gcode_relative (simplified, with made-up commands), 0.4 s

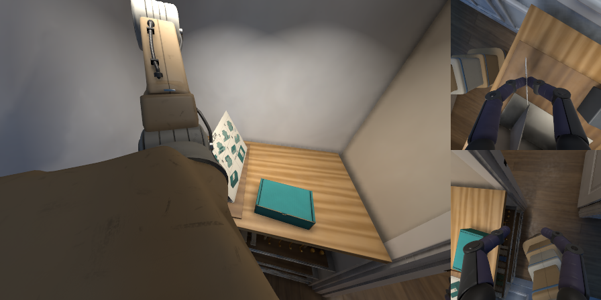R 408 -55 316, 42 -3 -91, -42 -89 -17, 54, tips 0 -36 146, 0 34 146. L -65 603 193, -21 -9 -97, -1 100 -9, 0, tips 0 8 144, 0 -6 145. Base. Head 72 41. Camera 41 82 689, 24 71 -66, 95 -32 0

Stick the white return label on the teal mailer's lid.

T1 G91 G1 X-0.4 Y0.7 Z0.2
T2 G91 G1 X-0.4 Y0.6 Z-0.4
M100 (base) 53.1 -36.8 6.4
